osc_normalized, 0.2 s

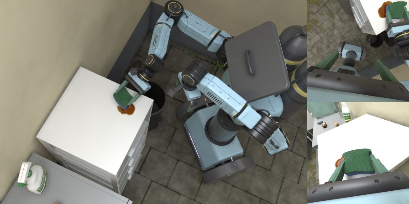R 560 -189 902, 79 32 -53, 38 -93 1, 70. L 355 -39 1095, 0 0 -100, 0 -100 0, 110. Camera 741 375 2312, -20 -33 -92, -94 35 8

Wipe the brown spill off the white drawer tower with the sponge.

[-0.064, 0.157, 0.000, 0.000, 0.000, 0.000, -0.23, 0.000, 0.000, 0.000, 0.000, 0.000, 0.000, -1.00]
